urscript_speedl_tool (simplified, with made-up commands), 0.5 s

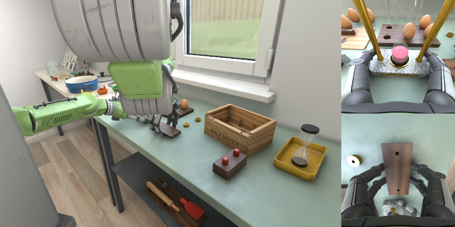R -39 371 651, 0 100 0, -73 0 -68, 50, tips 19 -33 146, 18 32 146, -18 32 146, -18 -33 146. L -159 360 792, 66 42 62, 69 0 -73, 102, tips 18 63 149, 18 -55 151, -18 -72 147, -18 79 143. Base. Camera 390, -2 43 90, 100 4 0

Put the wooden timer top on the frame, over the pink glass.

right: speedl(in_tool([0.000, 0.000, -0.027, 0.00, 0.00, 0.00]), a=5)
right: rq_move(183)
right: set_thumb([0.000, -0.026, 0.010])
right: set_index([0.000, 0.038, 0.018])
right: set_middle([0.000, 0.040, 0.018])
right: set_ring([0.000, -0.038, 0.017])
left: speedl(in_tool([0.000, 0.000, 0.000, 0.00, 0.00, 0.00]), a=5)
left: rq_move(80)
left: set_thumb([0.000, 0.000, 0.000])
left: set_index([0.000, 0.000, 0.000])
left: set_middle([0.000, 0.000, 0.000])
left: set_ring([0.000, -0.003, 0.000])
set_base([0.000, 0.000, 0.000])
